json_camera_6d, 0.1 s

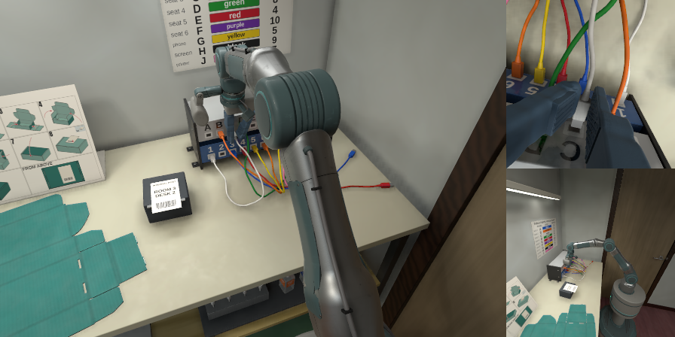R -60 -95 990, -4 67 74, -94 22 -25, 12. Base. Camera 724, -2 -75 -67
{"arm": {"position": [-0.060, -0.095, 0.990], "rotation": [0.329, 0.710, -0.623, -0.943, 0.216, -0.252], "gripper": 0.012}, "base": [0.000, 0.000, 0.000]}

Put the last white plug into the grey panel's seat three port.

{"arm": {"position": [-0.060, -0.097, 0.994], "rotation": [0.317, 0.718, -0.620, -0.946, 0.191, -0.263], "gripper": 0.006}, "base": [0.000, 0.000, 0.000]}
